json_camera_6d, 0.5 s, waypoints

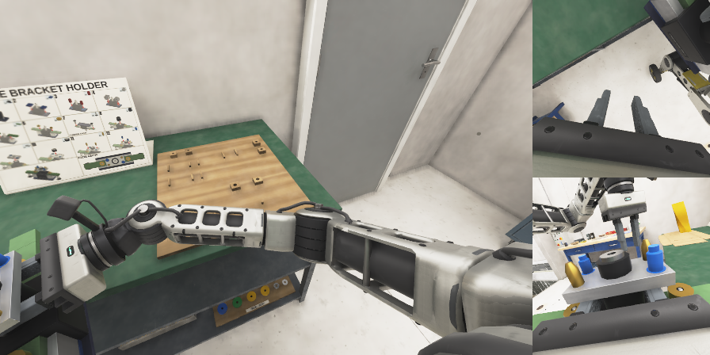R -355 169 251, -75 44 -50, -66 -48 57, 53. L -495 210 179, 0 77 64, 95 20 -24, 36. Base. Head -20 40. Camera 1255, 0 -76 -65
{"right": {"position": [-0.355, 0.169, 0.251], "rotation": [-0.013, -0.760, -0.650, -0.664, -0.479, 0.574], "gripper": 0.053}, "left": {"position": [-0.495, 0.210, 0.179], "rotation": [0.310, -0.608, 0.731, 0.951, 0.196, -0.240], "gripper": 0.036}, "base": [0.000, 0.000, 0.000], "head": [-0.350, 0.701]}

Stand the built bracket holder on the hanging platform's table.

{"right": {"position": [-0.354, 0.159, 0.241], "rotation": [0.000, -0.764, -0.646, -0.666, -0.482, 0.570], "gripper": 0.043}, "left": {"position": [-0.493, 0.210, 0.178], "rotation": [0.310, -0.609, 0.730, 0.951, 0.198, -0.238], "gripper": 0.036}, "base": [-0.019, 0.000, -0.061], "head": [-0.349, 0.701]}
